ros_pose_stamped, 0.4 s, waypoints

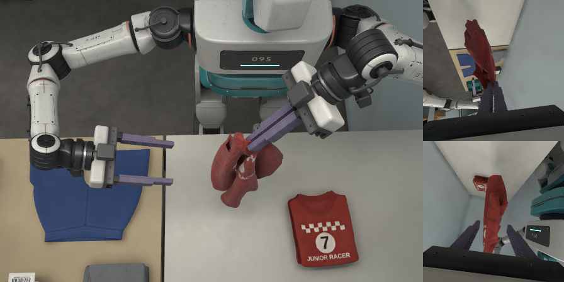R 413 -224 399, 1 94 -34, -100 -2 -6, 78. L 408 -39 542, 35 -65 -68, 94 27 23, 5. Base. Camera 621 -116 1246, -29 -1 -96, 0 100 -1
right_pose: {position: {x: 0.4126, y: -0.2240, z: 0.3985}, orientation: {x: -0.596, y: 0.561, z: 0.390, w: 0.421}}
right_gripper: {position: 0.0776}
left_pose: {position: {x: 0.4079, y: -0.0390, z: 0.5424}, orientation: {x: 0.587, y: 0.703, z: -0.148, w: 0.374}}
left_gripper: {position: 0.0046}
base: {forward: 0.0000, left: 0.0000, turn_left: 0.000}

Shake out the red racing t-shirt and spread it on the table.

right_pose: {position: {x: 0.4368, y: -0.2117, z: 0.3899}, orientation: {x: -0.600, y: 0.537, z: 0.372, w: 0.462}}
right_gripper: {position: 0.0768}
left_pose: {position: {x: 0.4234, y: -0.0330, z: 0.5341}, orientation: {x: 0.508, y: 0.761, z: -0.107, w: 0.388}}
left_gripper: {position: 0.0000}
base: {forward: -0.0001, left: 0.0000, turn_left: 0.000}
